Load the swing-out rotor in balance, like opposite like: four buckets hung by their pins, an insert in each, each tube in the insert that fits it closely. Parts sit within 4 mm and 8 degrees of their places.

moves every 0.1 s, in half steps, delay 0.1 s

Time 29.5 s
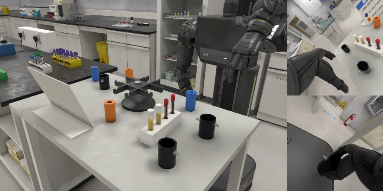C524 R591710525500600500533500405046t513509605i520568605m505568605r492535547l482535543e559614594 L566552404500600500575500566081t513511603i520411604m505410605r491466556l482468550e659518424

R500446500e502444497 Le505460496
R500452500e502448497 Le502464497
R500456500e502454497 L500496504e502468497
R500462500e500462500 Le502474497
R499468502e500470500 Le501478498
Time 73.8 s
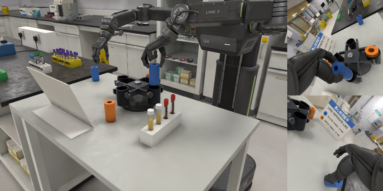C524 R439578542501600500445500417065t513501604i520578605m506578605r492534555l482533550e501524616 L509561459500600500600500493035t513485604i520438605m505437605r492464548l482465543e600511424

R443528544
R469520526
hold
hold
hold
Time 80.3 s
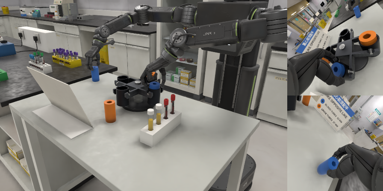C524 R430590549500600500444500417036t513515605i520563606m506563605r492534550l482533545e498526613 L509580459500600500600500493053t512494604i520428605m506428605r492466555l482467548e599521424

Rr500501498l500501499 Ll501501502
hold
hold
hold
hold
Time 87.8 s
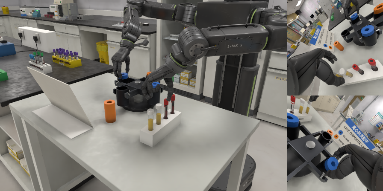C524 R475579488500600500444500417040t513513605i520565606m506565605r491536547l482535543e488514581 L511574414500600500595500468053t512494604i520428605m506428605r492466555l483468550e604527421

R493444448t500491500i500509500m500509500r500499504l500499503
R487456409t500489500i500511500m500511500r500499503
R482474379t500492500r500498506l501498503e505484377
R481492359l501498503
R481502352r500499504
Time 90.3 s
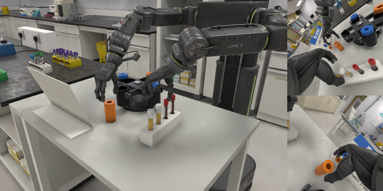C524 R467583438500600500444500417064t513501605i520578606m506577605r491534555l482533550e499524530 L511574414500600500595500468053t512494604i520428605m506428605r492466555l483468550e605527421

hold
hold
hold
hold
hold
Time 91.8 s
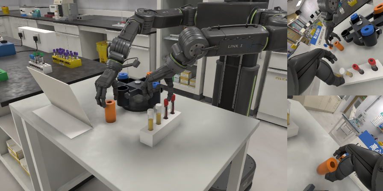C524 R467590438500600500444500417052t513508605i519574606m505571605r491534554l482533549e500528528 L511573414500600500595500468053t512494604i520428605m506428605r492466555l483468550e605527421

Rt499498500m500502501r500500501l500500501
Rm500501500
hold
hold
hold
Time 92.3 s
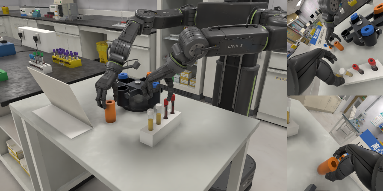C524 R467590438500600500444500417053t512507605i520572606m505572605r492534555l482533550e500528528 L511574413500600500595500468053t512494604i520428605m506428605r492466555l483468550e605527421

hold
hold
hold
hold
hold
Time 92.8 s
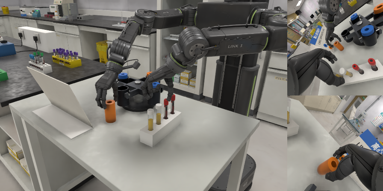C524 R467590438500600500444500417053t512506605i520572606m505572605r492534555l482533550e500528528 L511574414500600500595500468053t512494604i520428605m506428605r492466555l483468550e605527421

Rm500498500
Rt500505500i500495500m500493500
Rt500510500i500490500m500488500
Rt500510500i500490500m500488500
Rt500510500i500492500m500495500
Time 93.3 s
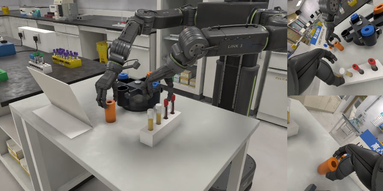C524 R467590438500600500444500417039t512513605i520565606m505563606r492534555l482533550e500528528 L511574414500600500595500468053t512494604i520428605m506428605r492466555l483468550e605527421

Rt500498499i500494499m500500499
Rt500503499i500498499m500497499
Rt501508498i500496499m500494498r500500498l500500498
Rt501509499i500499500m500496499l501500498
Rt501507499r500500497
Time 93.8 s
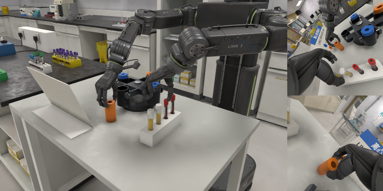C524 R467590438500600500444500417036t513513604i520562605m505561605r492534554l482533549e500528528 L511574413500600500595500468053t512494604i520428605m506428605r492466555l483468550e605527421

Ri500497499l501500498
Rr500500498
hold
Rt500507499i499497500m500496499r500500498l500500498
hold
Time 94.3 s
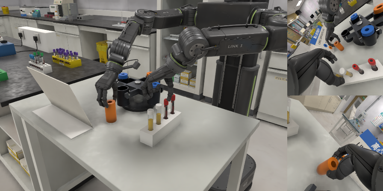C524 R467590438500600500444500417036t513513604i520562605m505562605r492533552l483533547e500528528 L511574413500600500595500468053t512494604i520428605m506428605r492466555l483468550e605527421

Rt500508499r500501498
Rl500501499
hold
R502494504m500495499r500501499l500501499
R502476504l500501499
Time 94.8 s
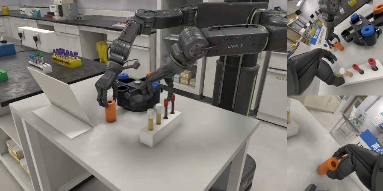C524 R467590438500600500444500417036t513513604i520562605m505562605r492534550l482534545e500528528 L511574413500600500595500468053t512494604i520428605m506428605r492466555l483468550e605527421

R502450504i500496499r500501499
R502412504t500509499r500501499
R506378509l500500499e495438516
R514356526r500501499e489414536
R528352549e480406556
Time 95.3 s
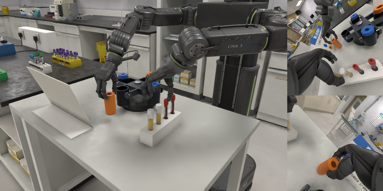C524 R467577438500600500444500417036t513513604i520562605m506561605r492536548l482535543e498518532 L511574413500600500595500468053t512494604i520428605m506428605r492466555l483468550e605527421

R545380579500502500500
R555420599
R551468594
R541502574
R525514542
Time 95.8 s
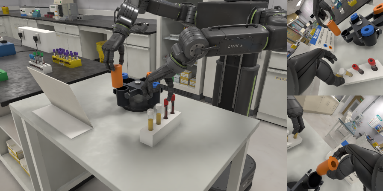C524 R475559453499600499444499417036t513513604i520562605m506561605r492536548l482535543e493506549 L511573414500600500595500468053t512494604i520428605m506428605r492466555l483468550e604527421

R515512521
hold
hold
hold
hold
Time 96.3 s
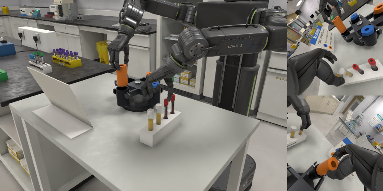C524 R477561457500600500444500417036t513513604i520562605m506561605r492536548l482535543e492506552 L511574414500600500595500468053t512494604i520428605m506428605r492466555l483468550e604527421

hold
hold
hold
hold
hold
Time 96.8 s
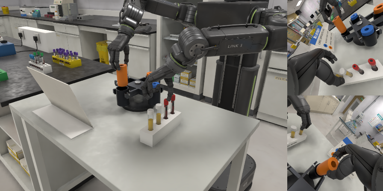C524 R478561457500600500444500417036t513513604i520562605m506561605r492536548l482535543e492506552 L511574414500600500595500468053t512494604i520428605m506428605r492466555l483468550e604527421

hold
hold
hold
hold
hold
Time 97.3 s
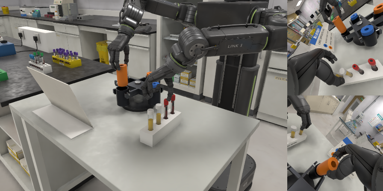C524 R478561457500600500444500417036t513513604i520562605m506561605r492536548l482535543e492506552 L511574414500600500595500468053t512494604i520428605m506428605r492466555l483468550e604527421

hold
hold
hold
hold
Rm500494498r499500499l500501500
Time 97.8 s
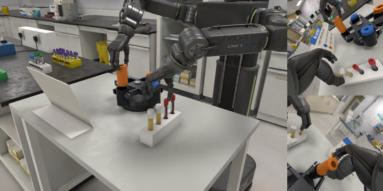C524 R478561457500600500444500417036t513513604i520562605m506561605r492536548l482535543e492506552 L511574414500600500595500468053t512494604i520428605m506428605r492466555l483468550e604527421

R499502502 L503504502t501494500i500506500m500506500
R497510501 L503516502t501489500i500510500m500510500
R497520501 L503528502t501495500i499503500m500502500l500500499
R497526501 L503536502t500499500i500501500m500501500
R499532502 L502536504t500497500i500503500m500503500
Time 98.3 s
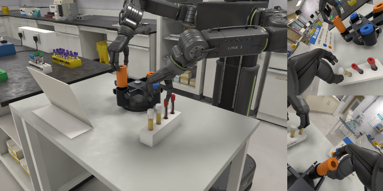C524 R477563457500600500444500417036t513513604i520561605m506561605r491536547l481535543e492507551 L511576414500600500595500468039t513486605i520434605m506434605r492466555l482468550e605529421

R501536503e498516492 L502530504i500503500m500504500
R502542504e498516492 L502518504t500499500m500502500
R503546502e499518490 L503510502t500499500i500501500m500501500
R503548502e498522492 Lt500494499i500504500m500504499r500500499
R502548501e499524487 Lt500498500i500501500m500502500r500501500
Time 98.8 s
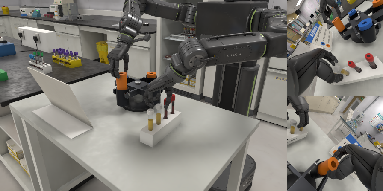C524 R477571457500600500444500417036t513513604i520561605m506561605r491536547l481535543e491510550 L511581414500600500595500468034t513484605i520437605m506437605r492466555l482468550e605531421

R502544501 Lm499500500r500500501l500500501
R502536501 Li500499500m500499500
R502530504 Lt500501500m500499500
R501522503
hold
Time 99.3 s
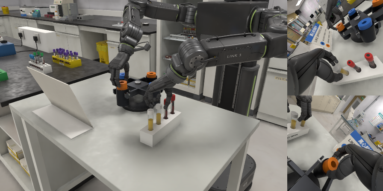C524 R477579457500600500444500417036t513513604i520561605m506561605r491536547l481535543e491514549 L511581414500600500595500468031t513482605i520438605m505439605r492466556l482468550e605531421

R502506501
hold
hold
hold
hold
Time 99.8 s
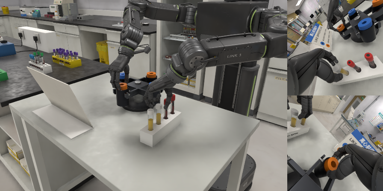C524 R477580456500600500444500417036t513513604i520561605m506561605r491536547l481535543e491514549 L511581414500600500595500468032t513483604i520438605m505438605r492466556l482468550e605531421

hold
hold
R502498501
hold
hold
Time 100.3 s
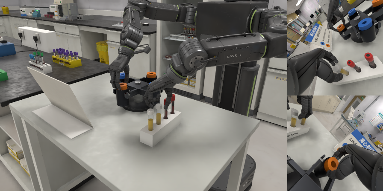C524 R477580456500600500444500417036t513513604i520561605m506561605r491536547l481535543e491514549 L511581414500600500595500468032t513483604i520438605m505438605r492466556l482468550e605531421

hold
hold
hold
hold
hold
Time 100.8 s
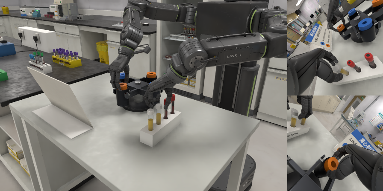C524 R477580456500600500444500417036t513513604i520561605m506561605r491536547l481535543e491514549 L511581414500600500595500468032t513483604i520438605m505438605r492466556l482468550e605531421

hold
hold
hold
hold
hold
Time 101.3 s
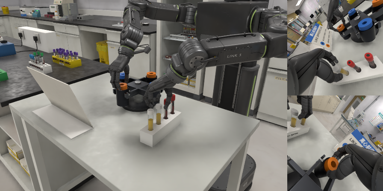C524 R477580456500600500444500417036t513513604i520561605m506561605r491536547l481535543e491514549 L511581414500600500595500468032t513483604i520438605m505438605r492466556l482468550e605531421

hold
hold
hold
hold
hold
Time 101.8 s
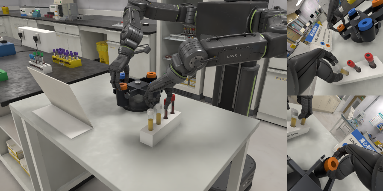C524 R477580456500600500444500417036t513513604i520561605m506561605r491536547l481535543e491514549 L511581414500600500595500468032t513483604i520438605m505438605r492466556l482468550e605531421

hold
Rt501509499
Rt501507500i499498500m500496499 Lt500497500i500503500m500503500
Rt500502500i500499500m500499500 Lt500495500i500505500m500505500
Rt500499500i500501500m500501500 Li500505500m500505500
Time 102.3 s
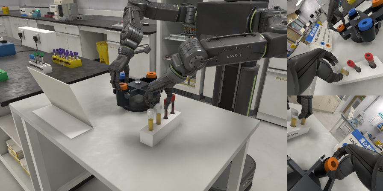C524 R477580456500600500444500417036t513513605i520562605m506561605r491536547l481535543e491514549 L511581414500600500595500468029t513481604i520440605m505440605r492466556l482468550e605531421

Ri500501500m500502500 Lt500496500i500505500m500505500
Rt500498500i500502500m500502500 Lt500496500i500505500m500505500
Rt500498500i500503500m500503500 Lt500496500i500505500m500505500
Rt500494500i500508500m500508500r500500501l500500501 Lt500496500i500505500m500505500
Rt500495500i500508500m500508500r500498503l501498502 Lt500501500i500506500m500500499
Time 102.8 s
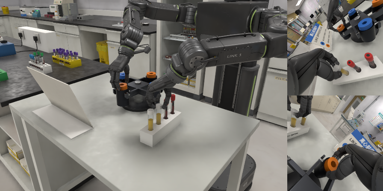C524 R477580456500600500444500417042t513510605i520565605m506565605r491536547l481535543e491514549 L511581414500600500595500468016t513476605i520447606m505447606r492466556l482468550e605531421

Rt500497500r500498506l501498505 Lt500498499i500501499m500501499
Rr500499503l500499503 Lt500493498i499501499m500503499r500500498l500499498
Rl500500502 Ll500500498
Rr500500502l500500501 Lt500494499r500500497l500500498
Li500502499l500500498
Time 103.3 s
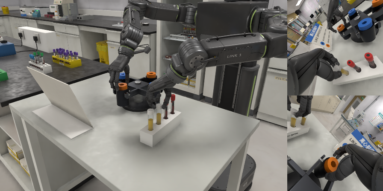C524 R477580456500600500444500417053t513506605i520572605m506572605r491535552l481534547e491514549 L511581414500600500595500468015t513476604i520448605m505447605r492466554l482467549e605531421

Rl500500501 Lr500500498
Rr500500502l501500501 Lr500500498
Rl501500501
hold
Rl500500501
